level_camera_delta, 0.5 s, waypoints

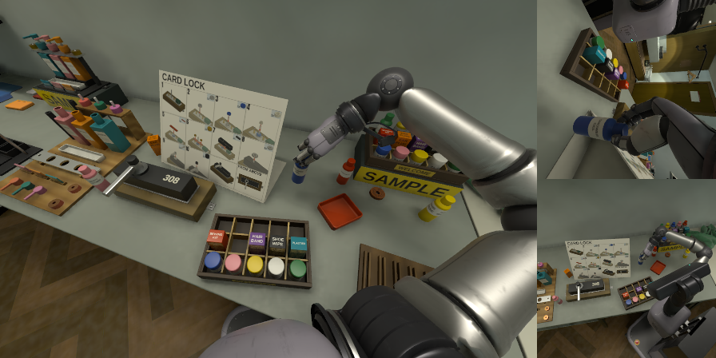R 86 313 313, -36 85 38, -71 1 -70, 16, tips 12 25 104, 20 53 106, 5 53 106, -8 36 47. Base. Head -13 52. Camera 494, 0 78 62, 100 0 0

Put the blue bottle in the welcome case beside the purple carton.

R394519385499439500485t502520493i498489497m500490496r500500500
